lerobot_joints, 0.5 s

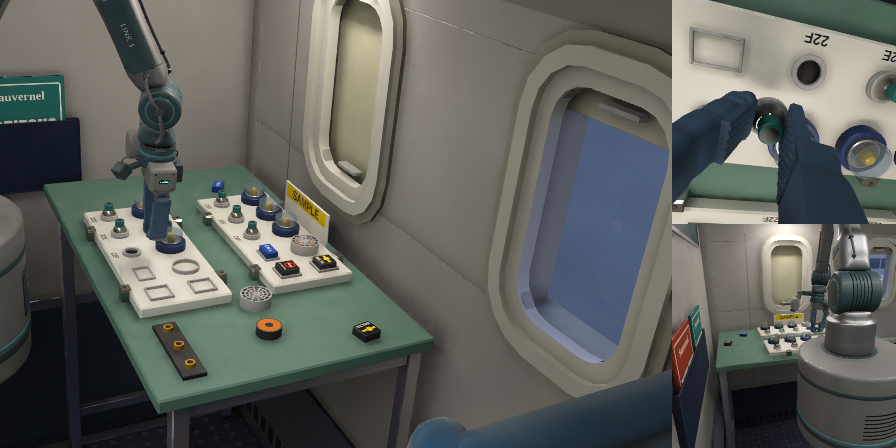R joints 9 23 134 12 26 -15, 399 -36 86, -3 10 -100, 9 99 9, 23. Torso joints 159. Base. Camera -18 -1403 755, 47 78 -41, 88 -47 9
{"j1.pos": 9.0, "j2.pos": 23.0, "j3.pos": 134.1, "j4.pos": 12.1, "j5.pos": 25.6, "j6.pos": -15.0, "grip.pos": 25, "t1.pos": 159.3, "forward.pos": 0.0, "left.pos": 0.0, "turn_left.pos": 0.0}

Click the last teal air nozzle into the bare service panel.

{"j1.pos": 5.3, "j2.pos": 24.1, "j3.pos": 141.1, "j4.pos": 22.2, "j5.pos": 18.8, "j6.pos": -40.6, "grip.pos": 17, "t1.pos": 159.3, "forward.pos": 0.0, "left.pos": -0.1, "turn_left.pos": 0.0}
